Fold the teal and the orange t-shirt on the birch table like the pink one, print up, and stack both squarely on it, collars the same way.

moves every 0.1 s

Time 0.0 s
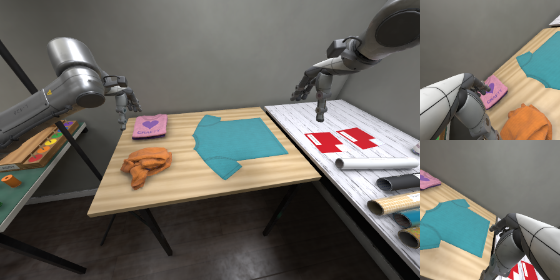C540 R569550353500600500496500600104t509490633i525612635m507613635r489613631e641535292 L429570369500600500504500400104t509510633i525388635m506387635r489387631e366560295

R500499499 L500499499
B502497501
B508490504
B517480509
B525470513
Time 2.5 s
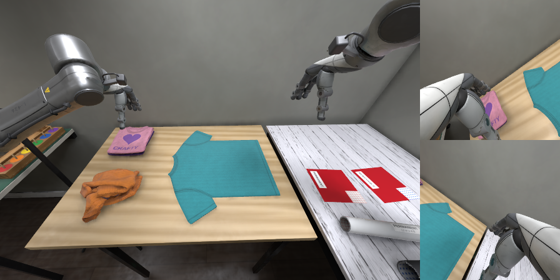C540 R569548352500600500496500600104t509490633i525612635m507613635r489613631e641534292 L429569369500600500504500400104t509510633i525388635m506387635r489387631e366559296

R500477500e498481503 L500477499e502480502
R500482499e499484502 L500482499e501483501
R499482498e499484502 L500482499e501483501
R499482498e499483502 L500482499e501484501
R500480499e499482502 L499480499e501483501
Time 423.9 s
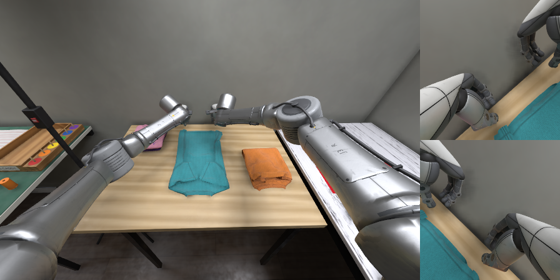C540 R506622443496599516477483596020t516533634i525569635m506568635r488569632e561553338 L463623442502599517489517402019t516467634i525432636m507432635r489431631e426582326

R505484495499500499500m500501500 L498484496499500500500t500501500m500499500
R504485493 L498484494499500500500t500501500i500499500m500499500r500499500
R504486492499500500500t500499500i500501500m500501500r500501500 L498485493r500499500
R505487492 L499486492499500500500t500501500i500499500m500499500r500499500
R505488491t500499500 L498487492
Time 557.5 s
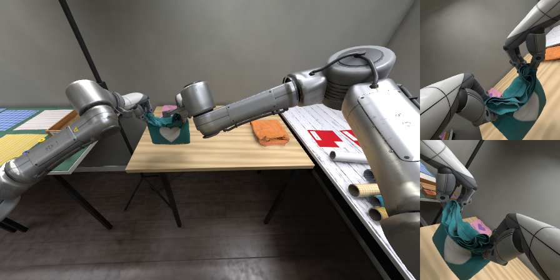C540 R473579384487594532466466587000t517539635i522557636m506554636r489551632e576525333 L439579383510594533473534410002t516463636i525446636m506444636r489449631e369581289

Rt503528489 Lt504470489 B537508500
Rt503528489 Lt504470489 B542509500
Rt503528489 Lt504470489 B546509500
Rt503528489 Lt504470489 B549510500
Rt503528489 Lt504470489 B551511500
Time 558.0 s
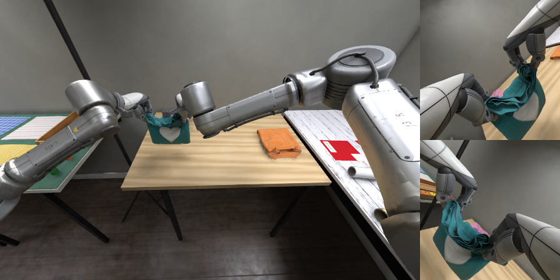C540 R473579383487594532466466587000t517539635i522557636m506554636r489551632e577525332 L439579382510594533473534410002t516463636i525446636m506444636r489449631e369581287

Rt503528489 Lt504470489 B552511500
Rt503528489 Lt504470489 B553511500
Rt503528489 Lt504470489 B552511500
Rt503528489 Lt504470489 B550510500
Rt503528489 Lt504470489 B547510500
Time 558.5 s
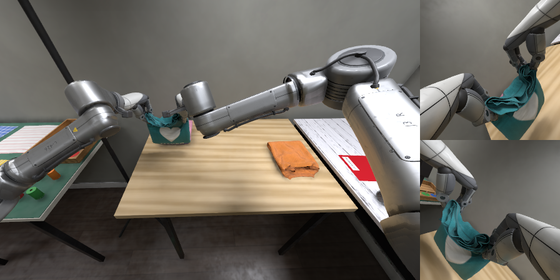C540 R473579383487594532466466587000t517539635i522557636m506554636r489551632e577525331 L439580382510594533473534410002t516463636i525446636m506444636r489449631e369581287

Rt503528489 Lt504470489 B544509501
Rt503528489 Lt504470489 B539508500
Rt503528489 Lt504470489 B533507500
Rt503528489 Lt504470489 B527506500
Rt503528489 Lt504470489 B520504500
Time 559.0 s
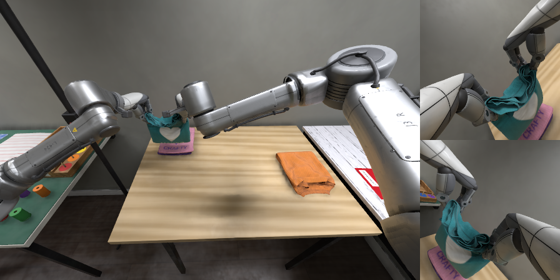C540 R473579383487594532466466587000t517539635i522557636m506554636r489551632e577524333 L439579382510594533473534410002t516463636i525446636m506444636r489449631e369581288

Rt503528489 Lt504470489 B513503500
Rt503528489 Lt504470489 B506501500
Rt503528489 Lt504470489
Rt503528489 Lt504470489
Rt503528489 Lt504470489
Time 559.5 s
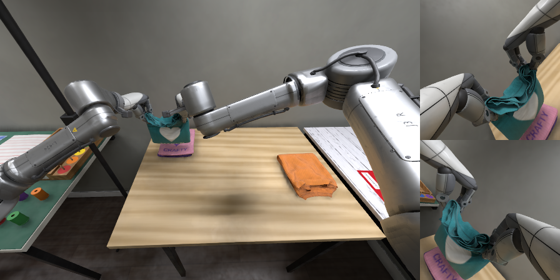C540 R473579383487594532466466587000t517539635i522557636m506554636r489551632e576524335 L439579382510594533473534410002t516463636i525446636m506444636r489449631e368581290

Rt503528489 Lt504470489
Rt503528489 Lt504470489
Rt503528489 Lt504470489
Rt503528489 Lt504470489
Rt503528489 Lt504470489
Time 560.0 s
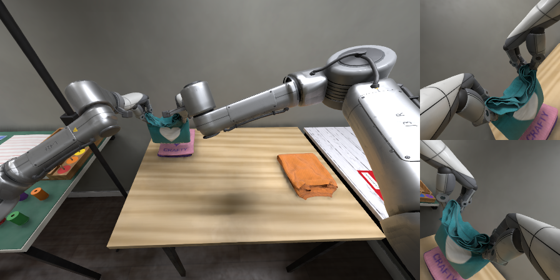C540 R473579383487594532466466587000t517539635i522557636m506554636r489551632e576525334 L439579382510594533473534410002t516463636i525446636m506444636r489449631e369581290

Rt503528489 Lt504470489
Rt503528489 Lt504470489
Rt503528489 L501499499t504470489
R502500498t503528489 L502500498t504470489
R502502497499500500500t503528489 L502502497499500501500t504470489
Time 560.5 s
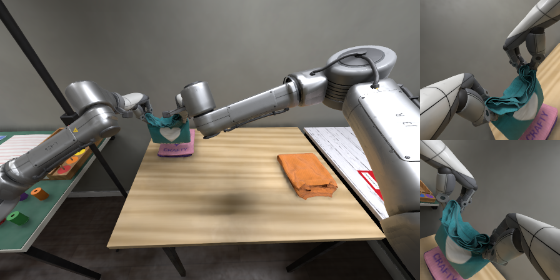C540 R473580383487594532466466588000t517539635i522557636m506554636r489551632e576525334 L439580382510594533473534410002t516463636i525446636m506444636r489449631e369581290

R503504496498500499500t503528489 L502503496t504470489
R503504496t503528489 L503503495498500500500t504470489
R503504496499500499500t503528489 L503504495498500500500t504470489
R503505496498500499500t503528489 L503505496498500501500t504470489
R503507496497500499500t503528489 L503506496498500501500t504470489
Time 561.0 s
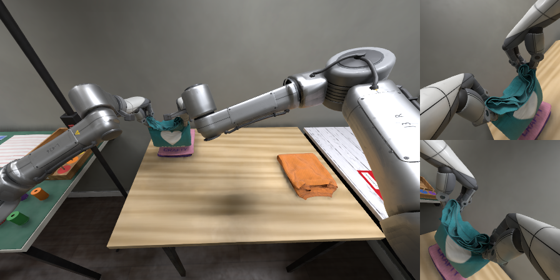C540 R474583381489595528465470589000t517539635i522557636m506554636r489551632e576525335 L440583380509595529472530409002t516463636i525446636m506444636r489449631e369582290

R503507497t503528489 L502506497498500501500t504470489
R502507498498500499500t503528489 L502507497498500501500t504470489
R501507498497500499500t503528489 L502507498497500501500t504470489
R501507499t503528489 L501507499497500501500t504470489
R501506500498500499500t503528489 L501506500498500501500t504470489
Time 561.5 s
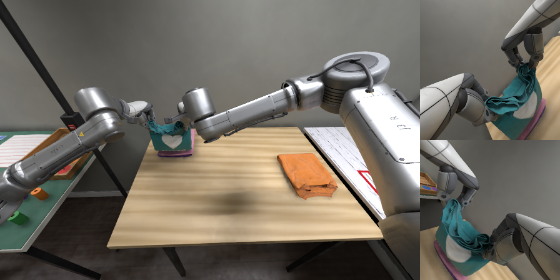C540 R474587381490596525465474590000t517539635i522557636m506554636r489551632e576527335 L441587379508596525472526408002t516463636i525446636m506444636r489449631e369583290

R501506499498500499500t503528489 L501506499498500501500t504470489
R501505499498500499500t503528489 L500505499498500501500t504470489
R502504499t503528489 L501504499t504470489
R502504499499500500500t503528489e499499500 L501503499499500501500t504470489
Rt503528489e498499500 L501502499t504470489
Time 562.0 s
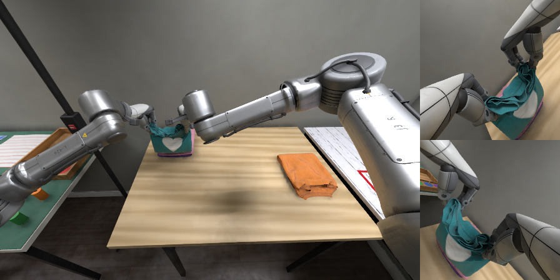C540 R474591381492597521464477591000t517539635i522557636m506554636r489551632e575528335 L441590379507597522472523407002t516463636i525446636m506444636r489449631e370583290

Rt503528489 Lt504470489
R501499499t503528489 Lt504470489
Rt503528489 Lt504470489
Rt503528489 Lt504470489
R501499499t503528489 Lt504470489
Rt503528489 Lt504470489
Rt503528489 L501499499t504470489
R501500502499500499500t503528489 L501500502499500500500t504470489
R501502506498500499500t503528489 L501502506498500501500t504470489
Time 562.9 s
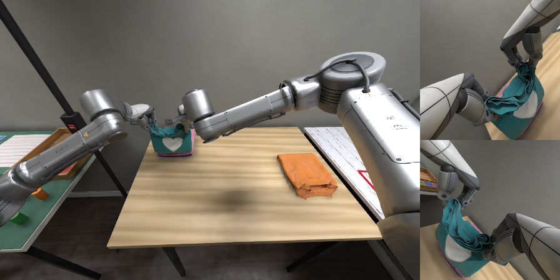C540 R474591381492598521464478591000t517539635i522557636m506554636r489551632e575528335 L441591380507597521472522407002t516463636i525446636m506444636r489449631e370583291

R501503508498500499500t503528489 L501503508498500501500t504470489
R501503509498500499500t503528489 L500503509498500501500t504470489
R501503509498500499500t503528489 L500502509497500501500t504470489
R501503509497501499500t503528489 L500503509497500501500t504470489
R501504510t503528489 L501504509498500501500t504470489
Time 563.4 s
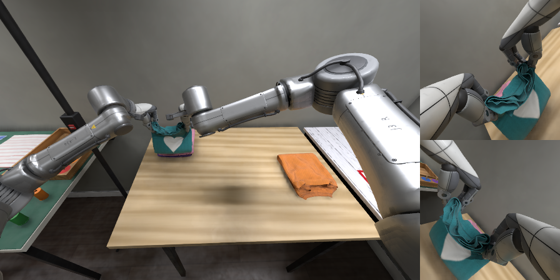C540 R474594387494599515464484592000t517539635i522557636m506554636r489551632e572528336 L440594386505599516472517406002t516463636i525446636m506444636r489449631e373582295

R501505510498500499500t503528489 L501505510498500501500t504470489
R501506511497500499500t503528489 L500506511497500501500t504470489
R501507511497500499500t503528489 L500507512497500501500t504470489
R500508512498500499500t503528489 L500508512498500502500t504470488
R500509513498500499500t503528489e490505502 L500508512498500502500t504470488
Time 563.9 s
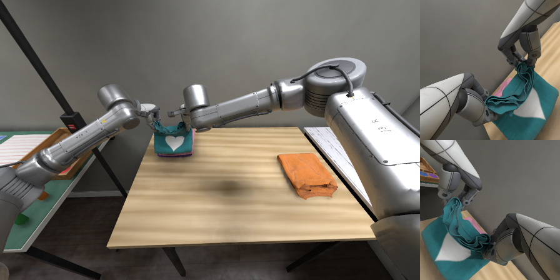C540 R474598394496599510464489593000t517539635i522557636m506554636r489551632e569531336 L440598392503599511471511405002t516463636i525446636m506444636r489449631e376582299

R500510513497500499500t503528489e489505502 L501509513497500501500t504470489
R500510513497500499500t503528489e489507502 L500510514497500501500t504470489
R501511513497500499500t503528489e489509502 L500511514497500501500t504470489
R500511513498500499500t503528489e487509502 L500511513498500501500t504470489
R500511514498500499500t503528489 L500510513498500501500t504470489
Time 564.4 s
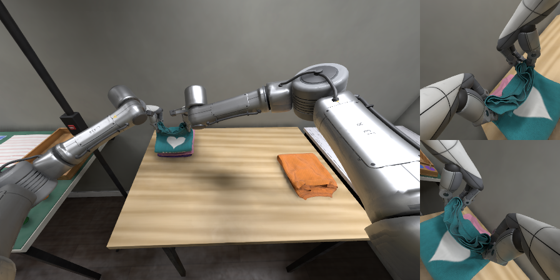C540 R473604401498600505464495593000t517539635i522557636m506554635r489551632e563534337 L439604399502600505471505404002t516464636i525446636m506444636r489449631e381582304

R500511513498500499500t503528489 L500511513498500501500t504470488
R500511513498500499500t503528489 L500512513498500501500t504470488
R500511513498500499500t503528489 L500511513498500501500t504470489
R500510512t503528489 L500510512498500501500t504470489
R500510511499500500500t503528489 L500509512498500502500t504470489
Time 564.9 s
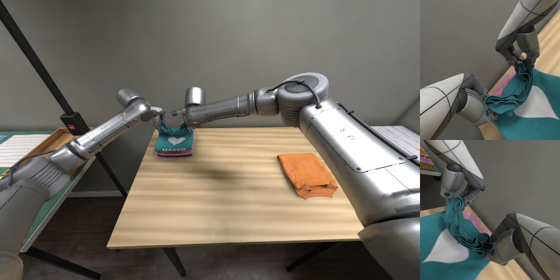C540 R472612409500600500464500593000t517539635i522557636m506554636r489551632e557539338 L439612408500600500471500404002t516464636i525446636m506444636r489449631e387582308

R501509512498500499500t503528489 L500509511t504470489
R500509511498500499500t503528489 L500509511499500501500t504470489
R500509510499500499500t503528489 L499508510498500501500t504470488
R501508509499500499500t503528489 L501508509498500501500t504470488
R501507509499500499500t503528489 L501507508t504470489
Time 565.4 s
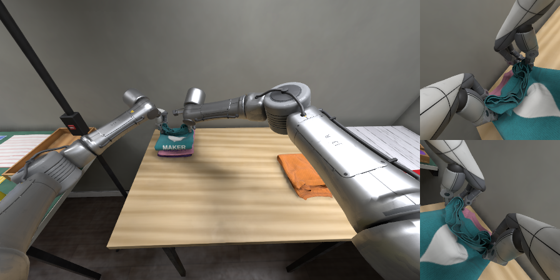C540 R472617415501600496464504593000t517539635i522557636m506554636r489551632e550544338 L438617413499600496471496404002t516463636i525446636m506444636r489449631e393581313

R501506508499500500500t503528489 L500506508499500501500t504470489
R500506507t503528489 L500506508t504470489
R501506507t503528489 L500506507t504470489
R501506506t503528489 L500506507t504470489
R502506506t503528489 L501505507t504470489
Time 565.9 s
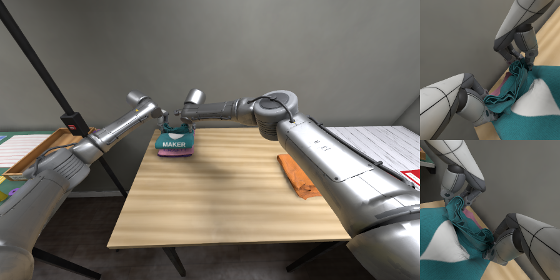C540 R472620420501600495463505593000t517540635i522557637m506554636r489551632e544549337 L438621418498600495471494404003t516464636i525446636m506444636r489449631e397581316

R502505504t503528489 L501504504t504470489
Rt503528489i499481492 Lt504470489
Rt503528489 L500502500t504469489
Rt503528489 Lt504469489
Rt503528489 Lt504469489
Rt503528489 Lt504469488m499510495
Rt503528489 Lt504469488
Rt503528489 Lt504469488
Rt503528489 Lt504469488
Rt503528489 Lt504469488
Rt503528489 Lt504469488
Rt503528489 Lt504469488
Rt503528489 Lt504469488
Rt503528489 Lt504469488
Rt503528489 Lt504469488
Rt503528489 Lt504469488
Rt503528489 Lt504469488
Rt503528489 Lt504469488
Rt503528489 Lt504469488
Rt503528489 Lt504469488
Rt503528489 Lt504469488
Rt503528489 Lt504469488
Rt503528489 Lt504469488
Rt503528489 Lt504469488
Rt503528489 Lt504469488
Rt503528489 Lt504469488
Rt503528489 Lt504469488
Rt503528489 Lt504469488
Rt503528489 Lt504469488
Rt503528489 Lt504469488
Rt503528489 Lt504469488
Rt503528489 Lt504469488
Rt503528489 Lt504469488
Rt503528489 Lt504469488
Rt503528489 Lt504469488
Rt503528489 Lt504469488
Rt503528489 Lt504469488
Rt503528489 Lt504469488
Rt503528489 Lt504469488
Rt503528489 Lt504469488
Rt503528489 Lt504469488
Rt503528489 Lt504469488
Rt503528489 Lt504469488
Rt503528489 Lt504469488
Rt503528489 Lt504469488
Rt503528489 Lt504469488
Rt503528489 Lt504469488
Rt503528489 Lt504469488
Rt503528489 Lt504469488
Rt503528489 Lt504469488
Rt503528489 Lt504469488
Rt503528489 Lt504469488
Rt503528489 Lt504469488
Rt503528489 Lt504469488
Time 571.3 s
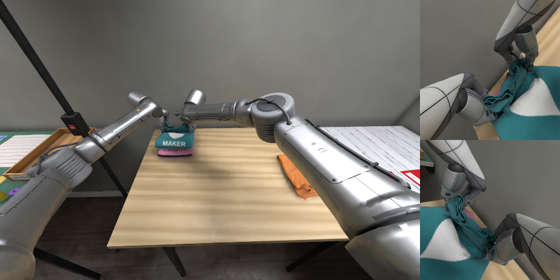C540 R472621421501600495463505593000t517540635i521558637m506555636r489551632e542550337 L438621420498600495471495404003t516463636i525446636m506444636r489449631e399581317

R502500499t503528489 L500501498501500500500t504469488
R501499499501500500500t503527489 L501500498t504470489m500509495
R501498500502500500500t502520493i501486495m500496497r500503500 L501499498502500499500t503477492i498509496m500505496r500497500
R501498501502500500500t501511497i502493497m501499498r500505500 L501498499t502486496i499502498m501502498r500495500
R500497501502500500500t500501499i502503499m501505499r500508500 L502498499502500500500t501496498i499494500m501496499r500492500
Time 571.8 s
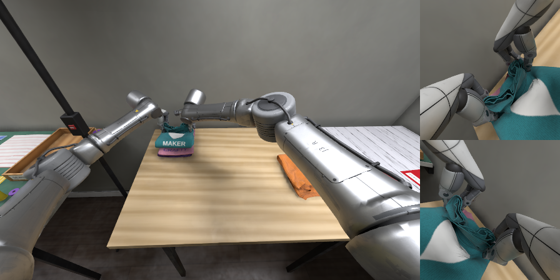C540 R471620421501600497464504593002t517540635i525558637m506557636r489555631e543550337 L438620419499600497471497404004t516464636i525445636m507442636r489445631e397582316

R500497501502500501500t501504499i500500499m500501499r500504500 L503498500502500500500t501492498i500496500m500500499r500496500
R500498501502500501500t500500499i500502498m500503499r500505500 L502498500t501495498i500492499m500497499r500495500
R500498501t500501499i500500498e493501498 L502498500501500499500t501495499i500498498m500499499
R499499500501500500500t500497499i500504498m500505499r500505500 L502498501502500499500t500499498i499496497m500496499r500495500
R499498500502500500500t500499499i500502499m500503499r500502500 L502499501502500500500t500499499i499499498r500497500
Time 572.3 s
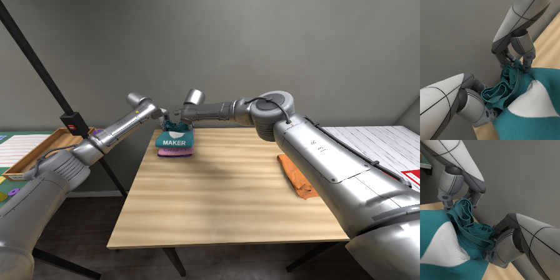C540 R470620422501600499464501593009t517538634i525563634m507563635r489563631e542549336 L439620420500600500471500404008t517460634i525435634m507437635r489438631e397582315

R500499500502500501500t499496500i500505500m500505500r500505500 L503499501t500503499i499495499m500494500r500495500
R501499501t499495500 L503499502501500500500t499505500i500496500m500496500r500496500
R500499501501500501500t499492500i500505501m500505501r500507500 L502498502502500500500t499509500i500494501m500495501r500493500
R499499500502500501500t499495500i500502501m500502500r500503500 L502498501502500499500t499508500i500498502r500496500
R500499500t499496500i500504501m500504500r500505500 L502499501t499507500i500496501m500495500r500494500
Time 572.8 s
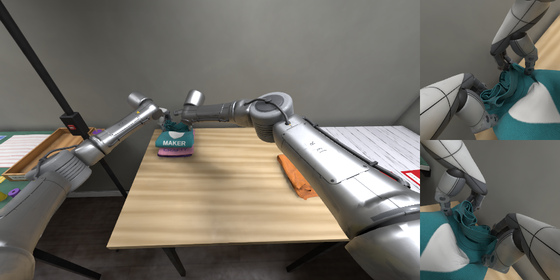C540 R470620424499600502464498593023t515530634i525569635m507569635r489569631e541550336 L440620421501600502471502404024t515470634i524429635m507430636r489430631e398583315

R500498500t500499500r500503500 L502499501501500500500t499503501i500499501m500497500
R500498501502500501500t499496500i500505500m500505500r500505500 L503498501502500500500t499504501i500495500m500495500r500494500
R500498501t500499500i500502500m500502500r500502500 L503498501t500502500i500498500m500498500r500498500
R500499500t499496500i500504500m500504500r500504500 L502499501501500500500t499504500i500495500m500495500r500496500
R499498500501500500500t500499500i500502500m500502500r500502500 L502499502502500500500t500501500i501500500m500499500r500499500
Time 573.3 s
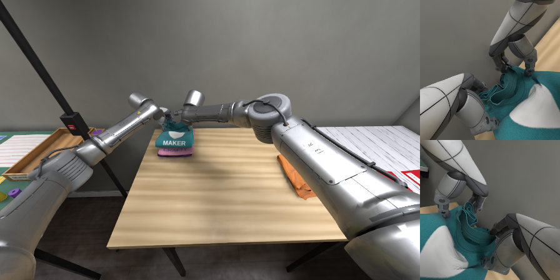C540 R469620425498600504464496593031t515527634i525574636m507574635r489575631e540551336 L440620423501600504471504404034t514474634i524424635m507425635r489424631e399583315

R499498500502500501500t499496500i500505500m500505500r500505500 L502499502t500503500i500497500m500497500r500497500
R500498500502500501500t500498500i500501500m500501500r500501500 L502498501501500499500t500501500i500499500m500499500r500499500
R501499500t499496500i500504500m500504500r500504500 L503498501502500499500t499504500i500495500m500495500r500496500
R500499500501500500500t499493500i500506500m500506500r500506500 L502498501t499507500i500493500m500493500r500493500
Rt498491500i500509500m500509500r500509500 Lt498510500i500490500m500490500r500490500
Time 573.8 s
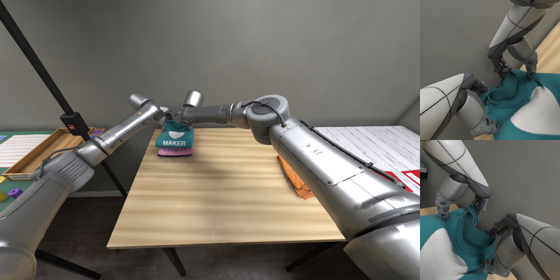C540 R468619427498600506464494593046t514520634i525582636m507582635r489583631e539552336 L441619424502600507471507404048t513481634i525417636m507417636r489417631e399584315

Rt499492500i500508500m500508500r500508500
R502498498t499495500
hold
hold
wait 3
R502499497
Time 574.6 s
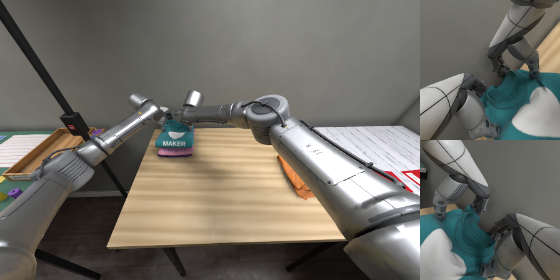C540 R468619427498600506464494593059t513514634i525588636m507588635r488589631e539552336 L441619424502600507471507404059t512487634i525412635m507411636r489411631e399584315

hold
hold
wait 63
R501497497502500501500t500499500i500501500m500501500r500501500 L501498499501500500500r500499500
R501496498 L500496499502500500500
R502495498502500501500t500499500r500501500 L500495499503500499500t500501500i500499500m500499500r500499500
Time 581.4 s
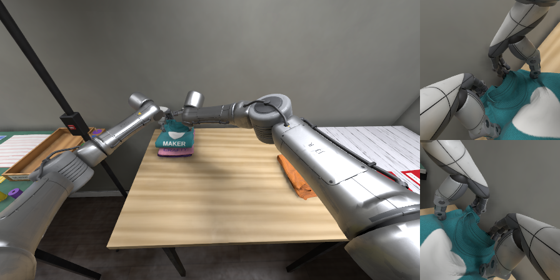C540 R468619427497600508464492593060t512513634i525589636m507589635r488589631e541551336 L441619424502600508472508405059t512487634i525412635m507411636r489411631e399584315

R502494498503500501500t500499500i500501500m500501500r500501500 L500494499503500499500r500499500
R502493498503500501500t500499500 L501493499503500499500t500501500i500499500m500499500r500499500
R502492498503500502500t500498500i500501500m500501500r500501500 L501491499503500499500t500502500i500498500m500498500r500498500
R502491498503500502500i500501500m500501500r500501500 L500490498503500499500
R503490497503500501500i500502500m500502500r500501500 L500489498503500499500
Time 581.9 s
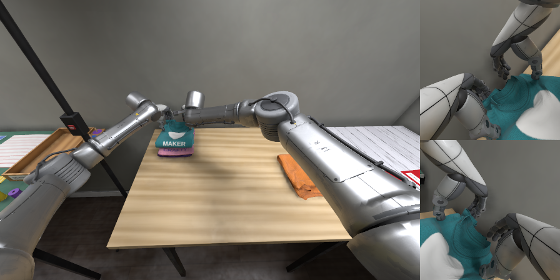C540 R468615427495599513464486592063t512511634i525590636m507590635r488591631e545550337 L441615425504599514472514405063t512489634i525409635m507409636r489409631e397585314

R503488497504500501500t500499500r500502500 L500489498504500499500t500501500i500499500r500499500
R502486498504500502500t500499500e505494501 L501487498504500499500t500502500i500498500m500498500r500498500
R503483497503500502500t500497500i500502500m500502500r500503500 L502482497503500499500t500503500i500498500r500498500
R504479495503500501500t500498500r500501500 L503478496503500499500e496492501
R505476494502500501500t499496500i500503500m500503500r500503500 L504475495503500499500t500503500i500497500m500497500r500497500
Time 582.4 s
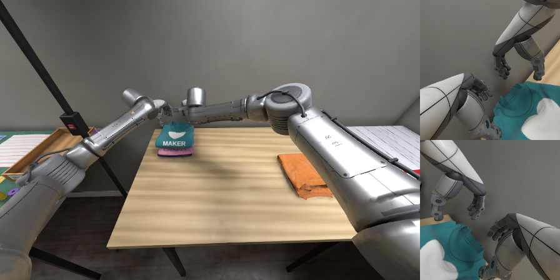C540 R469608426492598519465479591067t512509634i525592636m507593635r488593631e552544338 L441608424506598520472520406068t512491634i525407635m507407636r489407631e394583312

R506475493502500501500t500498500r500501500 L505475493503500499500r500498500
R507480492t500497500i500503500m500503500r500503500 L506479492t500503500i500497500m500497500r500497500
R509485491 L508484492i500498500
R512488490r500502500 L511488491499500501500
R516489489498500500500t500498500i500501500m500501500r500502500 L514489490498500501500i500499500m500499500r500499500
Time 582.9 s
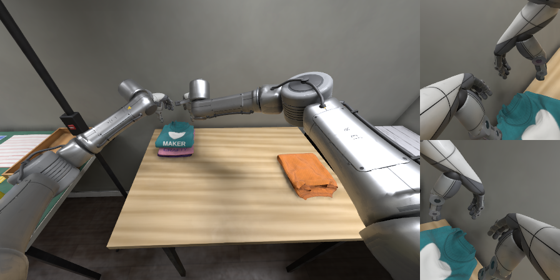C540 R472598423492597522465476591074t511506634i525596636m507596635r488597632e560538338 L444598421507597523472524407075t511494634i525404636m507404636r489403631e392581312

R519490488498500499500 L518489489
R521491488498500499500i500501500m500501500e519489497 L520491489498500501500t500501500i500499500m500499500r500499500
R523493487e520489497 L520493488
R524494487498500499500i500501500m500501500 L521493488i500499500m500499500r500499500
R524495488 L521495488499501500500
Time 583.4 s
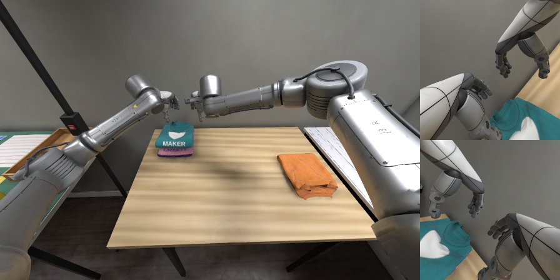C540 R483594417493598520465479591077t511504634i525597636m507597635r488598632e572531336 L453593415505598520472521406077t511495634i525403636m507403636r489402631e395580314

R523495488498500500500t500499500r500501500 L521495489498501500500t500501500r500499500
R522497488 L520496490
R522498488i500501500m500501500 L520497489499500501500i500499500m500499500
R521498489499500499500 L519499489
R519499490498499499500 L518498490499500500500
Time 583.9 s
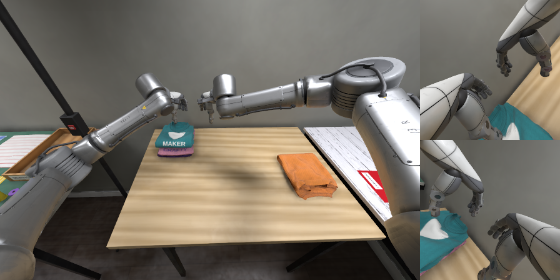C540 R496592411493598518465481592079t511504634i525598636m507598635r488599632e585529333 L465592409505598518472518406078t511496634i525401636m507402635r489401631e399580317

R512499493 L511498494
hold
hold
hold
hold
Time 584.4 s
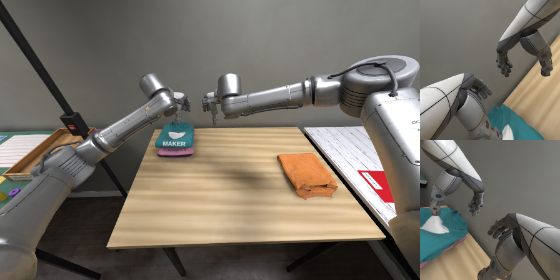C540 R499592409493598516464483592079t511504634i525598636m507598635r488599632e588528332 L468592408505598517472518406079t511496634i525401636m507401635r489401631e400581317

hold
hold
R500500500
hold
R500499499
Re496498501
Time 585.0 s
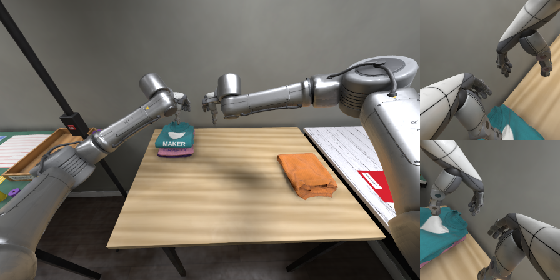C540 R499592409494599516464483592079t511504634i525598636m507598635r488599632e587529332 L468592408505598517472518406079t511496634i525401636m507401635r489401631e400581317

hold
R497500496 L497500496
R490502492 L491502492
R485503489 L487504489499500500500
R484504488 L485504488
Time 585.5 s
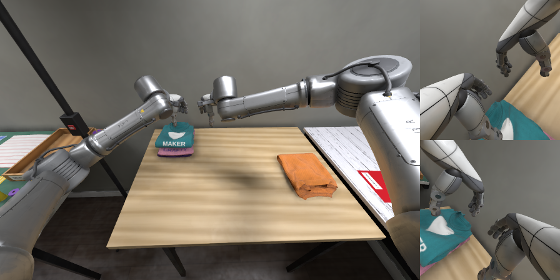C540 R494593406493598516464483592079t511504634i525598636m507598635r488599632e585529333 L464593405505599516472517406079t511496634i525401636m507401635r489401631e397582315

R485505487499500500500 L485504487
R485505487 L485505487499500501500
R484506487499500499500 L485506487
R483507487e485503504 L485506487
R483507486499500500500e485503504 L483507486499500500500
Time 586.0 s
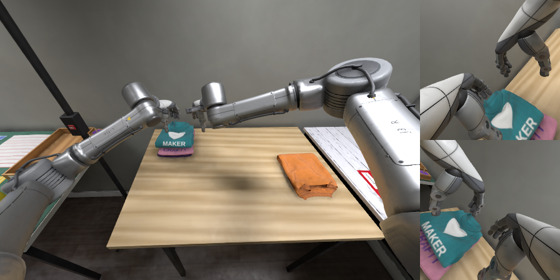C540 R486597399494599514464485592079t511504634i525598636m507598635r488599632e580530335 L455597398504599515472516405079t511496634i525401636m507401635r489401631e389584308

R483508485 L484508486
R484509485499500500500 L484510486498500501500
R484511486499500499500 L485511486e486502487
R485512486498500499500 L485511486498500501500
R484514485497500499500 L484513486497500501500
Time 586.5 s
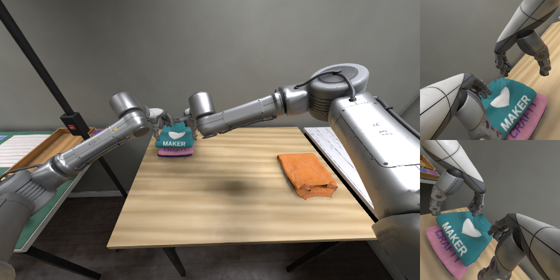C540 R477603392496599511464488592079t511504634i525598636m507598635r488599632e573533336 L446603391503599512472513405079t511496634i525401636m507401635r489401631e380586300

R485515486497500499500 L485515486496500501500
R487515487497500499500 L486516486496500501500
R490515488497500499500e486506502 L490515488496500501500
R494514491497500499500 L495514491497500501500
R497513494 L498513494498500501500
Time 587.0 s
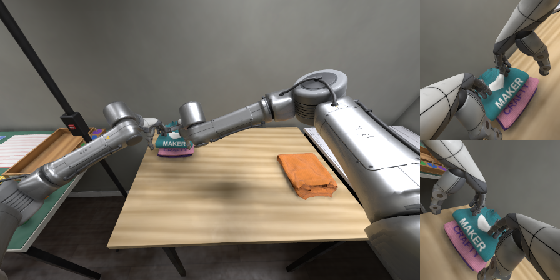C540 R471612386498600506464494593079t511504634i525598636m507598635r488599632e566537338 L440612385502600506471506404079t511496634i525401636m507401635r489401631e376589294

R500512496499500500500 L500512496
R501510496 L501510497
R501509496 L501508497
R501507497 L501507497
R501506497 L501507497
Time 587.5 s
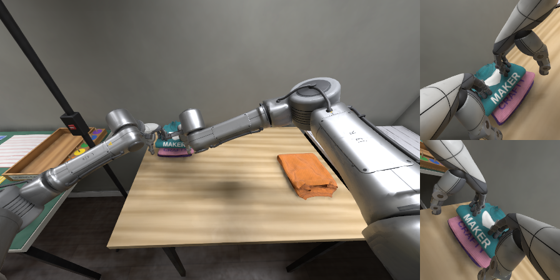C540 R470617385498600505464494593079t511504634i525598636m507599635r488599632e565541338 L440618383502600505471506404079t511496634i525401636m507401635r489401631e375592292

R501506497 L501506497
R501505497 L501504497
R501504497 L501503497
R501504496 L501504497
R501503497m499500500 L501504496
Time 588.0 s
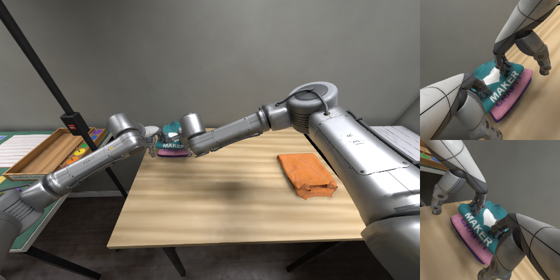C540 R470620383498600505464494593079t511504634i525599636m507599635r488599632e565544338 L440620382502600505471506404079t511496634i525401636m507401635r489401631e375593290

R501503497 L501502497
R501503497i499500500 L501502497m499500500
R502502497 L501502497
R501502497 L501501498
R501501498i500499500 Li500501500
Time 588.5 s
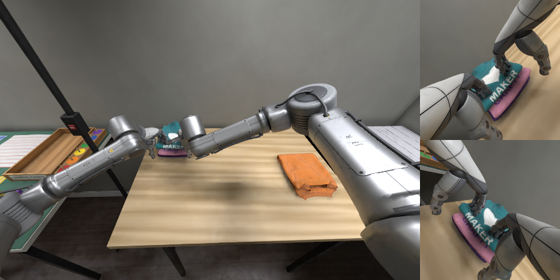C540 R470622382498600506464494593080t511503634i524600636m506600635r488599631e565545338 L440622381502600506471506404079t511496634i525401636m506401635r489401631e375594290

Ri500498500r501500500
Lm500501500
Rm501498501
hold
hold
Ri501498500 Lm500502500
R501501499m500498500
Rr499499500
Lm501502500
hold
hold
Ri500499500m500498500 Li499501500
Rm500498499 Lm500501500
hold
hold
Li500501500
Ri499499500r500500499
hold
Rm500499501 Li501501500
Lm499501501
Rr501500501
hold
Rm501498500 Lm500501500
Ri501499500
hold
hold
Ri500499501r499500500 Li499500500
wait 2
Rm500499501 Lm500501499
hold
Li501500500
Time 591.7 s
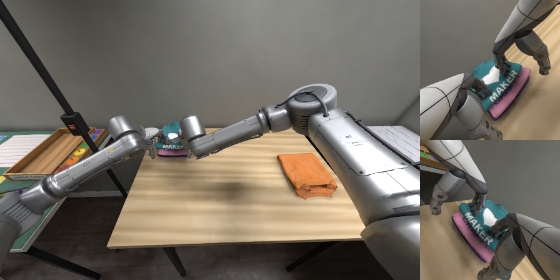C540 R471622383498600506464494593079t511503634i525598636m507599636r488599631e565545338 L440622381502600506471506404079t511496634i525401635m506401635r489401631e375594290

Ri500499500m499499500
hold
hold
Ri500500499 Lm500501501
Rr500501500
Rm500499500
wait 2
Li499500500
Rm501499500
Rr501500500
Ri500499501
Rr500499500
Rt500499500i500498501 Lt500502499
R501499499501500500500t500501500i500499500m500499500 L501498499501500500500t500501500i500502501r500502500
R501497499503500501500t500499500i500501500 L500496498503500499500t500495500i500505500m500502500r500505500
R502495499504500502500t500501500i500501500r500498500e504500500 L500494498505500498500t500498500i500501500m500501500r500501500
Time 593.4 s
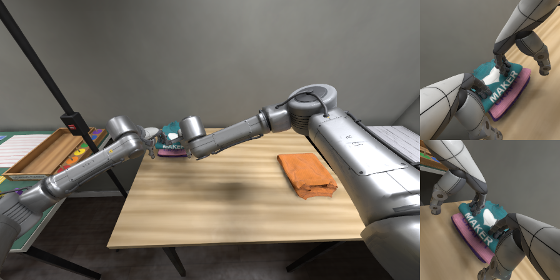C540 R471621382497600508464491593079t511503634i525599636m507599635r489599631e566546338 L440621381502600508471508405077t511496634i524403636m506402635r489403631e375595288

R502493499505500502500t500506500i500497500m500498500r500495500 L501493499506500498500t500494500i500502500m500501500r500502500
R501493499506500503500t500501500i500499500m500499500r500499500 L501493499506500498500t500501500i501498500r500499500
R501495499507500503500t500503500i500499500m500498500r500499500 L500495499507500498500t500501500i501500500r500501500
R501496499507500503500t500508500i500496500m500496500r500497500 L500496499508500498500t500501500m500501500r500499500
R501497499508500503500t500500499i500501500m500499500r500499500 L501497499509500498500t500501500r500501500
